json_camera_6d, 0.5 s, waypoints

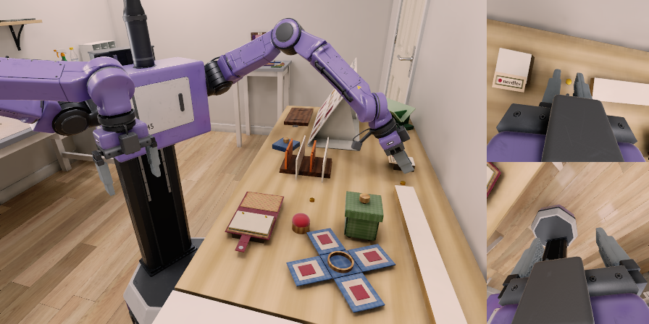R -241 37 654, 5 88 47, -75 34 -56, 94. L 479 10 875, 59 78 21, -31 46 -83, 26. Base. Camera 1303, -5 -88 -47
{"right": {"position": [-0.241, 0.037, 0.654], "rotation": [0.656, 0.322, -0.683, -0.753, 0.342, -0.562], "gripper": 0.094}, "left": {"position": [0.479, 0.010, 0.875], "rotation": [0.747, -0.423, -0.513, -0.311, 0.459, -0.832], "gripper": 0.026}, "base": [0.000, 0.000, 0.000]}

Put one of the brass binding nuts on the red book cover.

{"right": {"position": [-0.241, 0.037, 0.654], "rotation": [0.656, 0.322, -0.683, -0.753, 0.343, -0.562], "gripper": 0.094}, "left": {"position": [0.480, 0.049, 0.887], "rotation": [0.747, -0.423, -0.513, -0.312, 0.459, -0.832], "gripper": 0.026}, "base": [0.000, 0.000, -0.001]}
